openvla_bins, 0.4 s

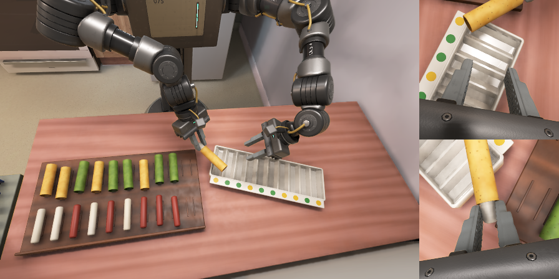R -32 17 719, 27 74 62, -69 60 -41, 18. L 130 36 684, -65 39 65, -4 -87 49, 41. Base. Camera 725, 10 -49 -87

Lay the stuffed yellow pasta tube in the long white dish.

155 143 121 136 84 49 34 128 128 128 128 128 128 96 128 128 128
